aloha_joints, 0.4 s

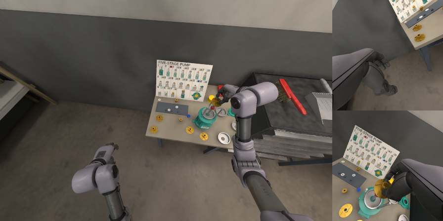R joints 25 23 121 24 -105 29, 528 -343 1073, 4 18 -98, 97 -23 -1, 6, tips 14 31 124, 22 60 125, 5 45 63, -12 43 56, -28 40 51. L joints -15 -8 140 -7 -88 -9, 346 262 915, -1 6 -100, -100 2 1, 59, tips 15 -10 125, 24 -84 126, 5 -84 125, -14 -85 122, -36 -84 109. Torso joints 478. Base. Camera 225 -9 1574, 48 -7 -87, -14 -99 0
[-0.261, -0.135, 2.443, -0.117, -1.542, -0.152, 0.62, 0.015, -0.010, 0.125, 0.024, -0.084, 0.126, 0.005, -0.084, 0.125, -0.014, -0.085, 0.122, -0.036, -0.084, 0.109, 0.436, 0.407, 2.105, 0.414, -1.837, 0.509, 0.07, 0.014, 0.031, 0.124, 0.022, 0.060, 0.125, 0.005, 0.045, 0.063, -0.012, 0.043, 0.056, -0.028, 0.040, 0.051, 0.478, 0.000, 0.000, 0.000]

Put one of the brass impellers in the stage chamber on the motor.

[-0.261, -0.136, 2.443, -0.117, -1.541, -0.152, 0.62, 0.015, -0.009, 0.125, 0.024, -0.084, 0.126, 0.005, -0.084, 0.125, -0.014, -0.085, 0.122, -0.036, -0.084, 0.109, 0.414, 0.427, 2.093, 0.451, -1.804, 0.534, 0.00, 0.019, 0.051, 0.117, 0.020, 0.042, 0.117, 0.005, 0.045, 0.063, -0.012, 0.043, 0.056, -0.027, 0.040, 0.051, 0.478, 0.000, 0.000, 0.000]
